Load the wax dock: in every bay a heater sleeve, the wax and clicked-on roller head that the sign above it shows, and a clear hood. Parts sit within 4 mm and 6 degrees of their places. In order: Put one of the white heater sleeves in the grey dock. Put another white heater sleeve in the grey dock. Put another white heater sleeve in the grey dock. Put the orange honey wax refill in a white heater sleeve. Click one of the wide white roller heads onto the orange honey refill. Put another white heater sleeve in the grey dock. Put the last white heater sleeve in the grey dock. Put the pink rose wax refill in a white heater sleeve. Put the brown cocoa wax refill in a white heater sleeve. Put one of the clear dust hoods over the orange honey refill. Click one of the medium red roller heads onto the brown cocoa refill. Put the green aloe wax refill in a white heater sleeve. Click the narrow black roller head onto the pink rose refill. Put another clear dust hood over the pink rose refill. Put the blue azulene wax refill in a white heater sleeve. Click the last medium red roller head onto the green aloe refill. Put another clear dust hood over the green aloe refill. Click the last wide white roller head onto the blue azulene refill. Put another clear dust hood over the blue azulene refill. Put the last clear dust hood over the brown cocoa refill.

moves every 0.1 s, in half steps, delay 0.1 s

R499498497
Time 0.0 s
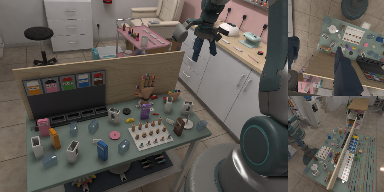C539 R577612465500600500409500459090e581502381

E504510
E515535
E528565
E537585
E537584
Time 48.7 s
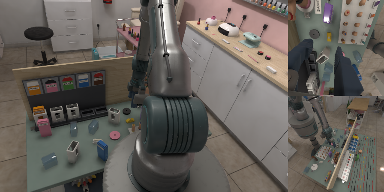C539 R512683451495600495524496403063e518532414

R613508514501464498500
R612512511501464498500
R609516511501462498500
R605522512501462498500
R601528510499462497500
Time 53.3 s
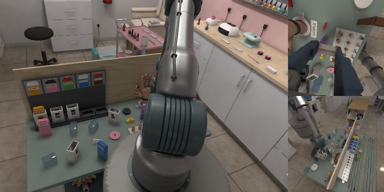C539 R537686458498600493532494405049e534537417

R390484479499528502500
R390484480500530500500
R390486480500532500500
R389490483500532502500
R389490483500532502500
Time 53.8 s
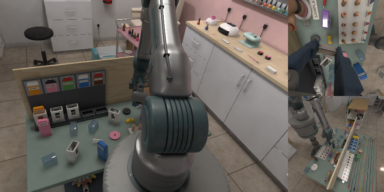C539 R507682453496600494505494400049e515532414

R388490482500532502500
R388490480500532502500
R388490481500532502500
R388490481500532502500
R388490481500530502500
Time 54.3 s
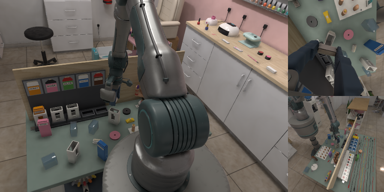C539 R478680449494600495475494403049e496531410

R389492481501530502500
R388492483501530502500
R388492480501530502500
R389492481501530502500
R389492482501530502500
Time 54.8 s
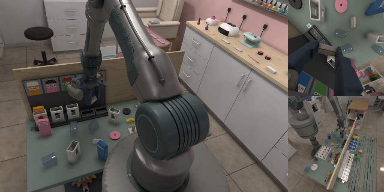C539 R448678445493600497450494414049e479533402

R390494482501530502500
R388492481500532500500
R388492482500532500500
R389494481500532503500
R388494482500530503500
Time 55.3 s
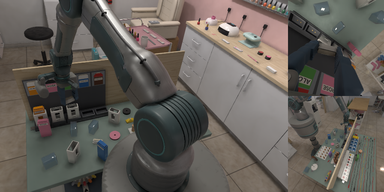C539 R419677440493600499427495431049e464539395

R389494483502530501500
R392500481502530501500
R401508482501528503500
R426520487501520503500
R458526494501512503500
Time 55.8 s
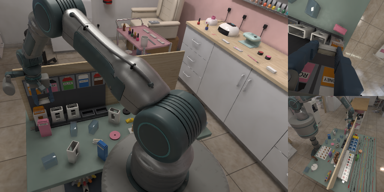C539 R390677436493600502412494454049e451551388

R484520497
hold
R503498499500500500500
hold
hold
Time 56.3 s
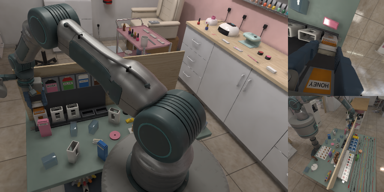C539 R384682435492600502409494458049e448557387

R503506499
R503514497501498503500
R503516497
R503514499
R503514499
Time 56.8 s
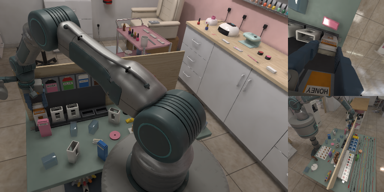C539 R384684435491600503410493458049e448559387

R503520499
R503526499
R503532497
R503532497
R503534497
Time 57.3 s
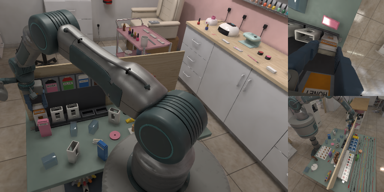C539 R384686435492600504409494458049e447562387

hold
hold
R503516497
R503506497
R503496497
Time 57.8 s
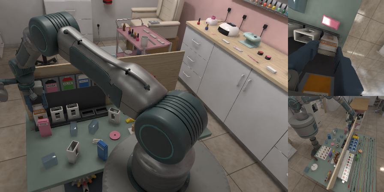C539 R384687435492600504409495458049e447563387

R506490496
R504488495
hold
hold
R503496499
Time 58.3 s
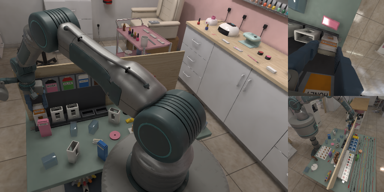C539 R384686435491600503410493458049e448560387

hold
hold
hold
R503494497
hold
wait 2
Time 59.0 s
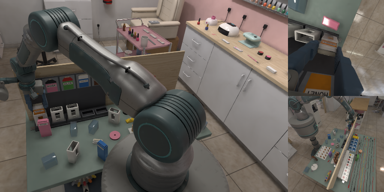C539 R384685435491600503410493458049e448560387

R503502499503500499500
R500506500
R501506498502500501500
R503500499502500501510
R503498499502500501508
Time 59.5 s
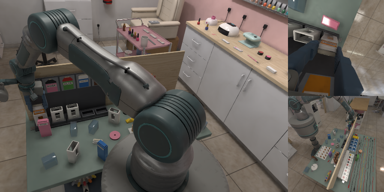C539 R384687435491600504410494458049e447561387

R503498499
hold
R503494499
R501472498
R502444496500498500500
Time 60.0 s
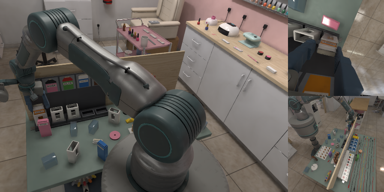C539 R384686435491599505410494458057e447560387

R512418488500492500500
R528408478500486500500
R542406469499480497500
R548410464497476496516
R553412461497472494500
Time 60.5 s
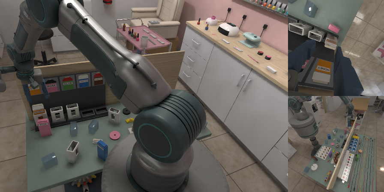C539 R389665430491600504415494448057e452541383

R555414459498472492500
R556414459497472490500
R555414460498472490500
R556414458498470490500
R555418458500470492500
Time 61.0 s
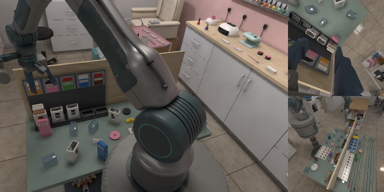C539 R403643420496600501431498428073e462519375

R550428463500474494500
R542446469499478496500
R527480480498486497500
R515508490499492498500
R507516496
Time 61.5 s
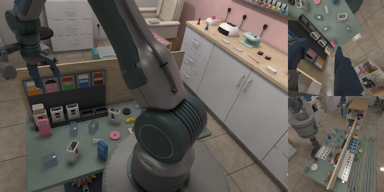C539 R413631412500600501446501416073e472505367

hold
R503498498
hold
hold
R502502499
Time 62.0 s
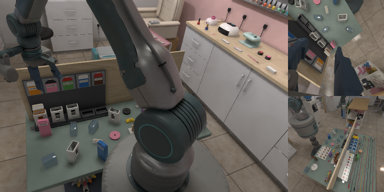C539 R413633412500600501446501416073e471506367

R502510499e496518505
R502522499e498530504
R503530498e498540504
R503536498e498544504
R502546499e494550506
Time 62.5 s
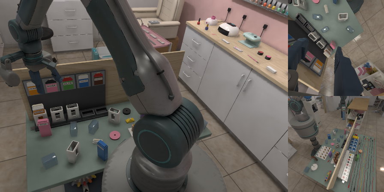C539 R413639412500600501446501416073e471510367

R502552499e493554507
R502548499e494552506
R502542499e498548504
R502538499e498548504
R502540499e498548504
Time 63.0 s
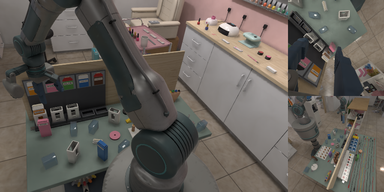C539 R413652412500600501446501416073e470522368

R502542499e496548505
R502540499e496546505
R502536499e498544504
R502536499e498544504
R502536499e498544504
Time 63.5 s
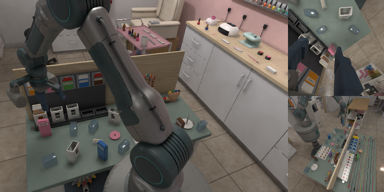C539 R413663412500600501446501416073e470533368

R502536499e498544504
R503540501e498546504
R504538500e498546504
R503540498e498546504
R502536499e497546502
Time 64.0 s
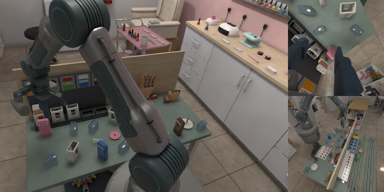C539 R413673412500600501446501416073e470544368

R502542499e495548503
R502538499e497546502
R502540499e497546502
R502538499e497546502
R502538499e497546502
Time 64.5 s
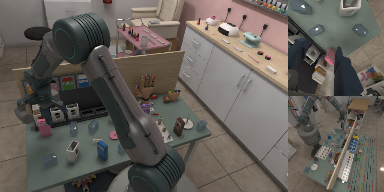C539 R413684412500600501446501416073e470555368

R502538499e497546502
R502540499e497548502
R502536499e498546501
R502528499e502542499
R502516499e500530500
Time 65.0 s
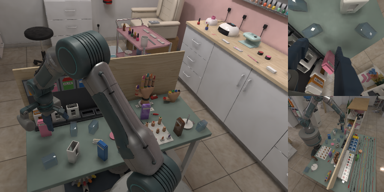C539 R413695412500600501446501416073e471566368

R502508499
hold
hold
hold
hold
R515488486500496500500
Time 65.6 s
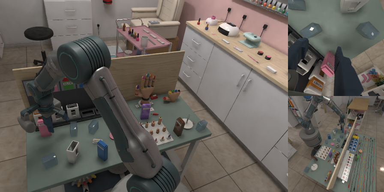C539 R413696412500600501446501416073e471570367

R529476472500490500500
R549468453501484502500
R560470441500478504500
R568470433500476504500
R569472432501476506500
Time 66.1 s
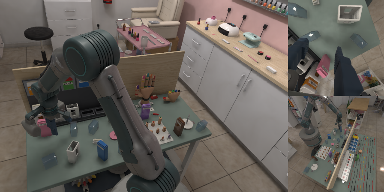C539 R422691404498600501456500410073e479561361

R569474433501476506500
R567480435500476504500
R555486445501482502500
R542496459500486500500
R525512475
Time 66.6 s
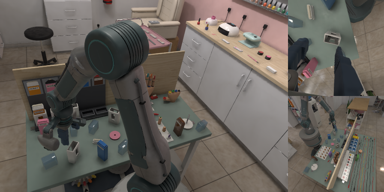C539 R439686387493600502475500403073e494550348

R512524489498496499500
R505520497
hold
hold
R502498498
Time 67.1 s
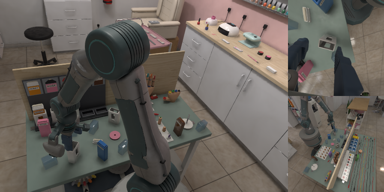C539 R442690384494600501479499402073e494551349

hold
hold
hold
R500500498
hold
hold
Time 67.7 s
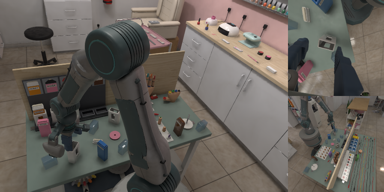C539 R442690384494600501479499402073e494551349

R502498500
hold
R500508500
R497528503502500502500
R495544503
R498548500
R502538500
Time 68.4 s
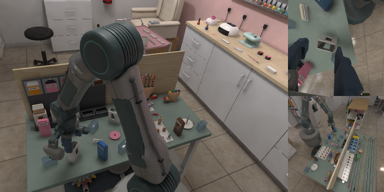C539 R441695384493600502479500402073e490553351

R502526502
R502512502500500500482
R503504503
hold
hold
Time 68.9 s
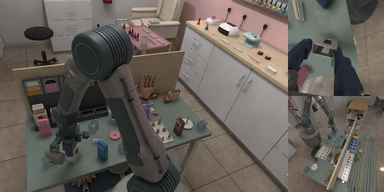C539 R441702385493600502479500402060e485556355

hold
R502498500500500500493
R502498500500500500504
hold
hold
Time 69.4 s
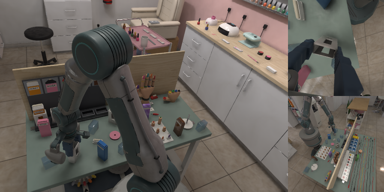C539 R441702385493600502479500402060e485556355

hold
R502470502
R502444508500502502500
R501434533500512502500
R499442562500522500500
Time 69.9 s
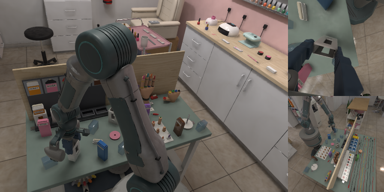C539 R441697386493600502479500402060e489554353

R495452588500530498500
R495460602502536499500
R499466607502538499500
R500470607502538499500
R500478606503538501500
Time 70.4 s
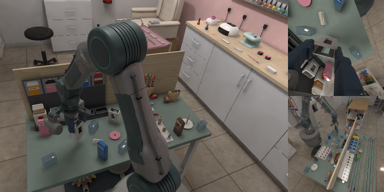C539 R440685408494600503453499412060e493554358

R500486606503538501500
R504494604503538500500
R507502604503538500500
R507508602503538500500
R504512600501536499500
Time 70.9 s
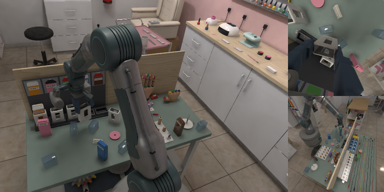C539 R441682436495600505426500433060e491561372

R489514593502534501500
R477518581502532501500
R477528551503522499500
R485534524503510499500
R493522506
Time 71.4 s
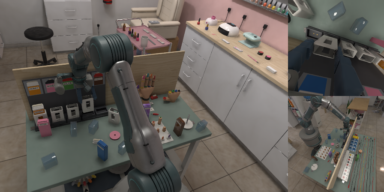C539 R438688458497600505410500457060e485574386

hold
hold
hold
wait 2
R500496496
hold
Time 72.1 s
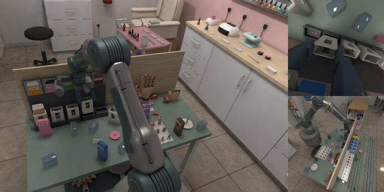C539 R437691459497600507409500458060e484575388

hold
R501496498
hold
R501500498500502500500
R503508497
R503514497
R503518497
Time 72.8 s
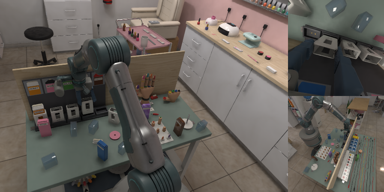C539 R437692459497600506409500459060e484576388

R501520498
R501522498
R499518497
R501512498
R501506498
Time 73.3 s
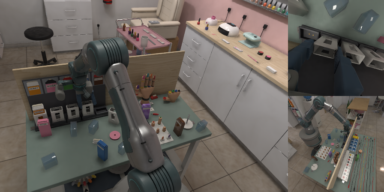C539 R437698459497600506409500459060e483578390

hold
hold
R499498497500500500510
R499498497500500500506
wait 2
R502482496
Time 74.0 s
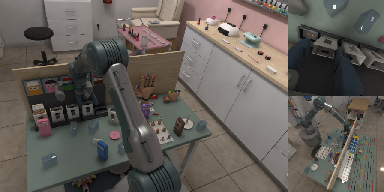C539 R437699459497600506409500459068e482579390

R500454496
R504432495500504500500
R514430498500508500500
R534448497500518500500
R554470494500528500500
